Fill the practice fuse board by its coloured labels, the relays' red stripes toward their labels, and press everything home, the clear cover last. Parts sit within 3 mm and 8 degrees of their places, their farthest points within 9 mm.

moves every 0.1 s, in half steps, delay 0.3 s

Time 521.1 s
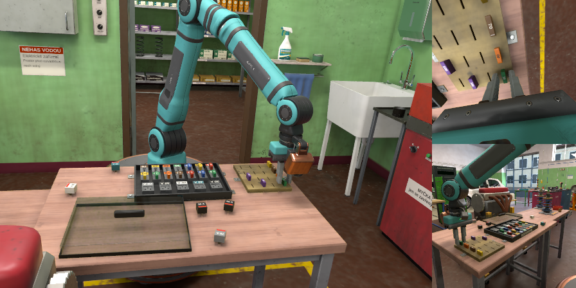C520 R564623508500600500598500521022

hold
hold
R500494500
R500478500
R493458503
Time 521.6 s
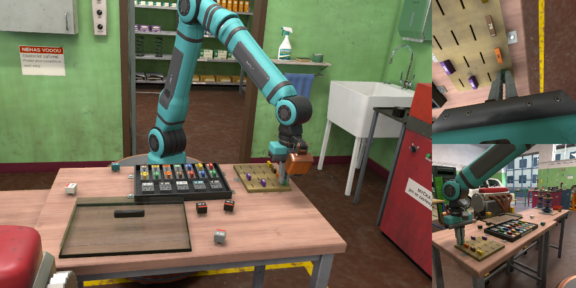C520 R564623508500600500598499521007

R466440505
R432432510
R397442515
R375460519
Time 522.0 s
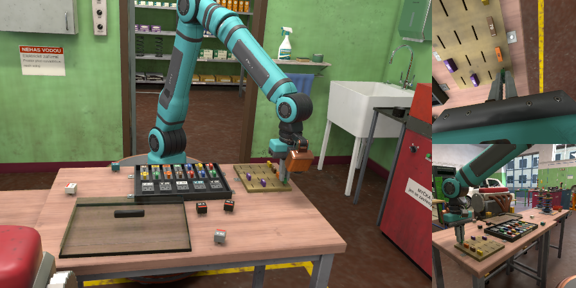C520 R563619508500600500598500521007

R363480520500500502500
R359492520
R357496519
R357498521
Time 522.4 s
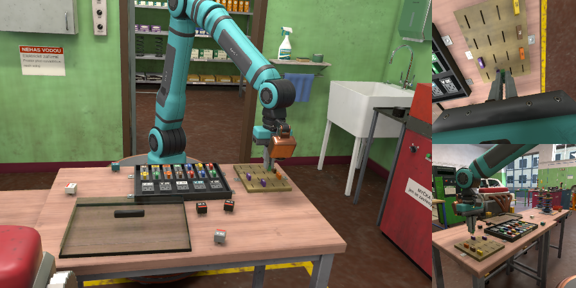C520 R545611511501600500598499520007

R357498521
R356498523
R357498521
R357498521
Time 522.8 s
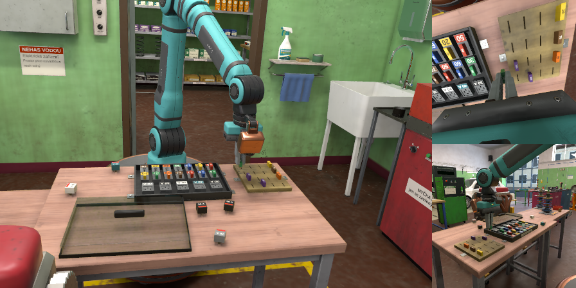C520 R523611514501600500598499521007

R357500521
R359502522
R371510520
R388520517
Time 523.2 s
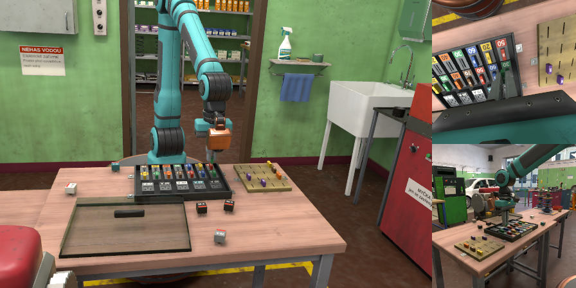C520 R500611517501600500598499521007

R424528511
R456532507
R481524502
hold
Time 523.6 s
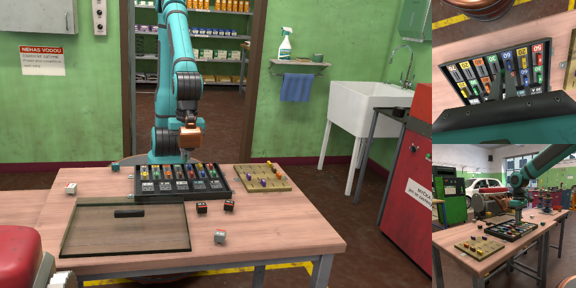C520 R481614520501600500598499520007

hold
hold
hold
R502506502502500500500
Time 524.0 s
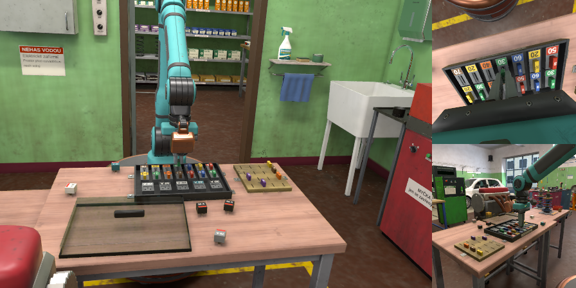C520 R479617520500600500598500521007

R502514502504500501500
R502520500
R500520500
R500518498
R500516498
R500520502
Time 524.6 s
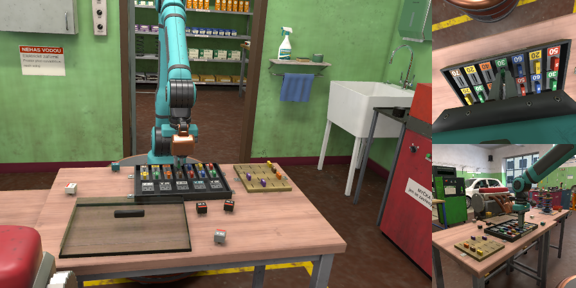C520 R479620520499600502598500521007

R498524508500500500500
R498528508
R499530506
R499516504
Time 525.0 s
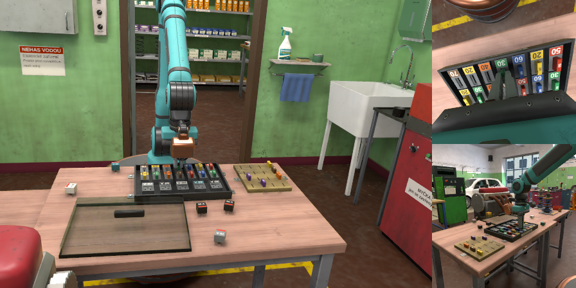C520 R479621519499600502598500521007

R500504502
R500502502
hold
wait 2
R500494502506500501500
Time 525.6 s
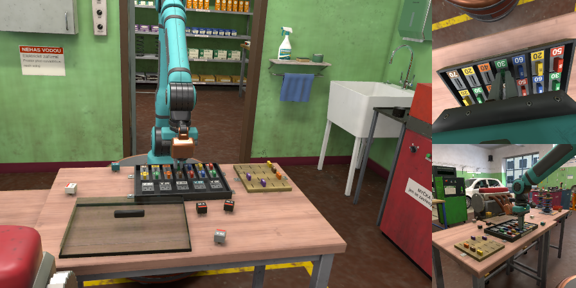C520 R479621520500600501598500521007

R500490502508500502500
R500492502
R500496502
R499500504
R499504506
R500510502
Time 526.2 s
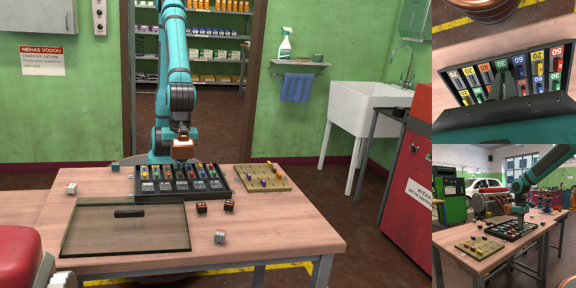C520 R479621519499600504598500521007

R501518496
R500524498
R500526498
R500514500
R500502502
R500500502
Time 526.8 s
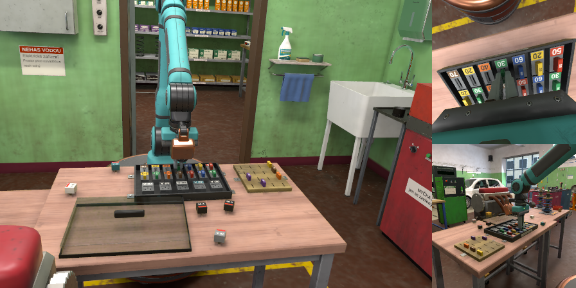C520 R479621519499600504598500521007

hold
hold
hold
R500496502498500500500
R500492502494500499500
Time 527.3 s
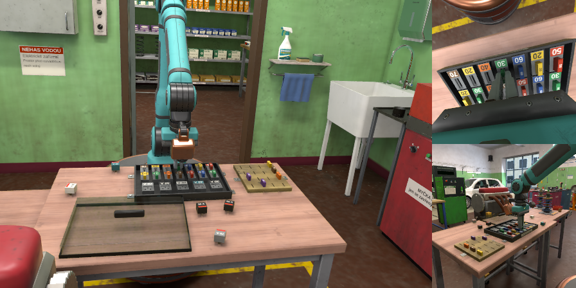C520 R479621519499600504598500521007

R500496502
R500498502
R500502500496500499500
R500508498
R500516502
R498522508
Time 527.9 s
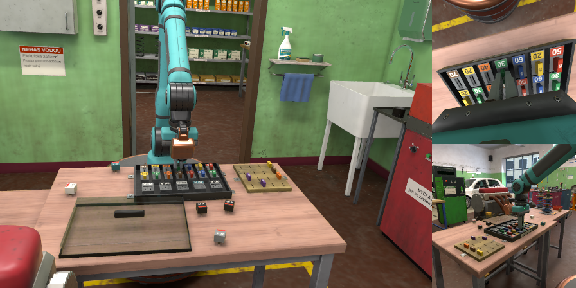C520 R479621520499600502598500521007

R499530506
R499532506
R499516504
R500500502
R500496502
